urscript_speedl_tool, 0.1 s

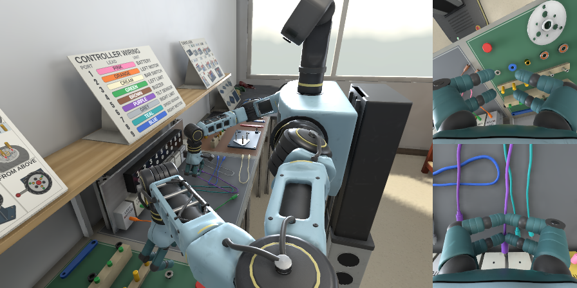R -120 613 927, -5 100 2, -31 1 -95, 0, tips 19 -5 108, 19 6 108, -19 7 109, -19 -7 109. L -121 489 389, 0 100 0, -64 0 -77, 26, tips 19 21 109, 19 -21 109, -19 -21 109, -19 21 109. Base. Camera 660, -2 44 90, 100 4 0

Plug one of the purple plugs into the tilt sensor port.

speedl(in_tool([0.017, 0.171, 0.010, 0.00, 0.04, -0.01]), a=5) # right
rq_move(255) # right
set_thumb([0.000, 0.012, -0.013]) # right
set_index([0.000, -0.012, -0.012]) # right
set_middle([0.000, 0.000, 0.000]) # right
set_ring([0.000, 0.000, 0.000]) # right
speedl(in_tool([0.000, 0.000, 0.000, 0.00, 0.00, 0.00]), a=5) # left
rq_move(194) # left
set_thumb([0.000, 0.000, 0.000]) # left
set_index([0.000, 0.000, 0.000]) # left
set_middle([0.000, 0.000, 0.000]) # left
set_ring([0.000, 0.000, 0.000]) # left
set_base([0.000, 0.000, 0.00])
